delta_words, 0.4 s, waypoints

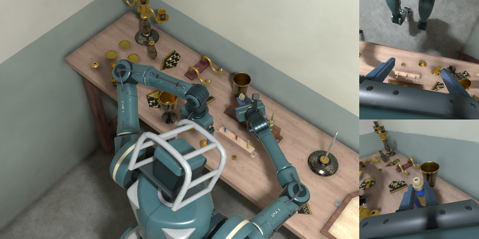R 233 1524 1188, -21 37 90, 96 -9 26, 22. L 37 1393 940, 0 100 0, -73 0 68, 110. Base. Camera 2559, -1 81 58, 100 2 0

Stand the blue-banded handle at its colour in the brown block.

R left 2 down 4 away 11 tipaway 1 cw 2 tipleft 5 close 22 L right 0 B500500500
